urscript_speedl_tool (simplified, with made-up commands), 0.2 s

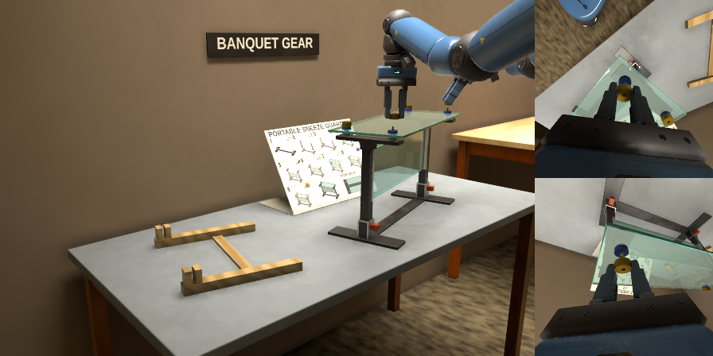R 613 167 1653, -50 86 6, -11 0 -99, 26. L 331 163 1269, 0 100 0, -99 0 12, 25. Base. Camera 532, -1 25 97, 100 2 0

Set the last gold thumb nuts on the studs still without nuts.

right: speedl(in_tool([0.008, 0.000, 0.023, 0.00, 0.00, 0.00]), a=5)
right: rq_move(254)
left: speedl(in_tool([0.000, 0.004, 0.027, 0.00, 0.00, 0.00]), a=5)
left: rq_move(254)
set_base([0.000, 0.000, 0.00])
